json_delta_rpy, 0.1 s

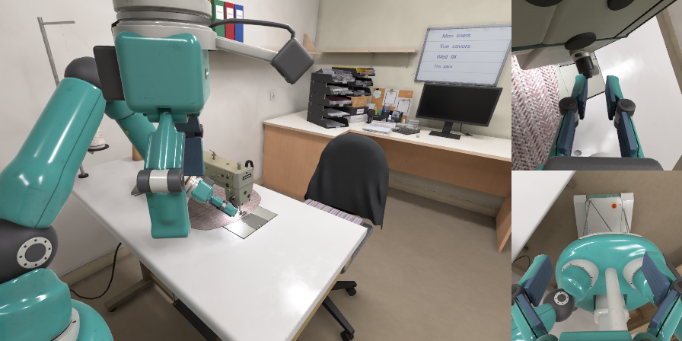R 368 52 1179, 0 0 -100, 0 -100 0, 96. L 401 516 866, 80 -10 -59, 29 -80 53, 20. Camera 414 -159 1299, 9 91 -40, 100 -9 2

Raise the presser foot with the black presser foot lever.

{"left": {"position": {"x": -5.6, "y": 2.8, "z": -2.7}, "rotation": {"roll": 0.2, "pitch": -0.3, "yaw": 0.0}}}
